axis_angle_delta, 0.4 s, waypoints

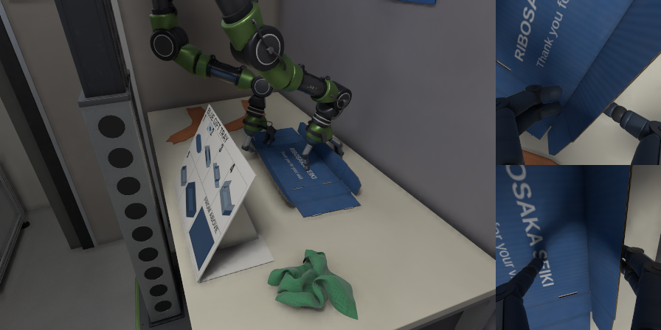R 513 -99 32, 22 -1 -98, 97 -5 22, 100, tips 0 -59 146, 12 58 147, -12 58 146. L 342 52 37, 24 10 -97, -90 -36 -26, 42, tips 0 31 130, 12 -28 131, -12 -28 131. Base. Camera -3 -937 625, 24 81 -53, 95 -30 -4

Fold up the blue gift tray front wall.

right position: -0.2 0.0 -0.7; rotation: -0.08 -0.99 -0.10 1.5; gripper: 10.3; thumb: 0.0 -0.3 0.0; index: 0.0 0.1 0.0; middle: 0.0 0.1 0.1
left position: 2.2 -0.2 1.1; rotation: -0.49 0.29 0.82 0.1; gripper: 2.8; thumb: 0.0 -0.5 -0.2; index: 0.0 0.1 0.0; middle: 0.0 0.0 0.0
base: 0.0 0.0 0.0
